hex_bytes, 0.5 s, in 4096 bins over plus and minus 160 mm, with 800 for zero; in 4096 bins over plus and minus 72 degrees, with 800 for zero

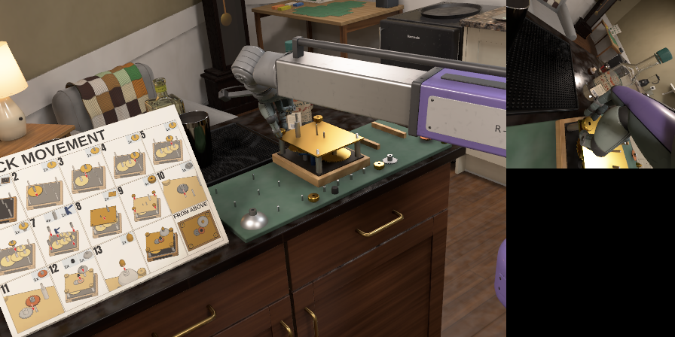R 6 497 1186, 21 98 -4, 18 0 98, 26, tips 15 27 121, 24 68 122, 6 68 122, -9 29 73, -17 30 62. Base. Camera 599, -5 45 89, 99 12 0

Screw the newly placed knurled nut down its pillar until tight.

7FB7F27F86E68022C4CCE80383780A7F77CF8078007C88068008168397F281985B800800800
